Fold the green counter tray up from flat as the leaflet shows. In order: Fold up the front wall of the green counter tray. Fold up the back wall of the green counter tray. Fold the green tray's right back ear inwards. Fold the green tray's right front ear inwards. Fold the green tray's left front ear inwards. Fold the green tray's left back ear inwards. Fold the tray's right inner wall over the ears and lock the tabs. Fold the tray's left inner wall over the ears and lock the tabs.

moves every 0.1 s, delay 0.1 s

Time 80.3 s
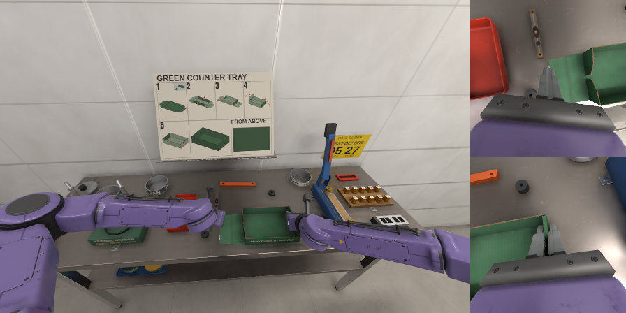C537 R558653349497569572600500504011e620575268 L482645341509584554598503480000e397580298

L488511502503479498500e505510504
L492508502502485498500e504506503
Re502508499
hold
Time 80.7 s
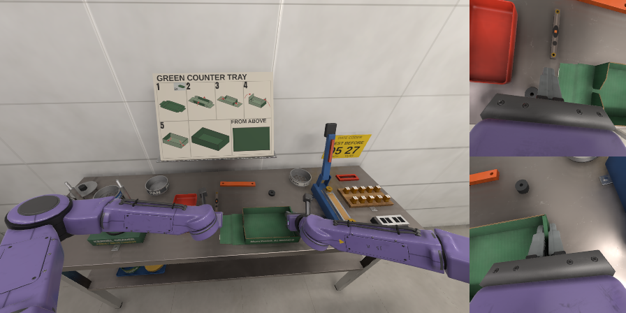C537 R558654349497569572600500504011e620576268 L478648341498582557600500503000e398583299

hold
hold
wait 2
L500500499
hold
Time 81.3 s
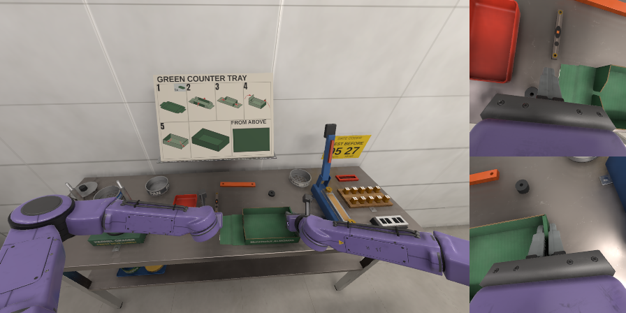C537 R558654349497569572600500504011e621577268 L478649341498582557600500504000e398583299

L500500499
hold
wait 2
R500510501504500500500
R500513501
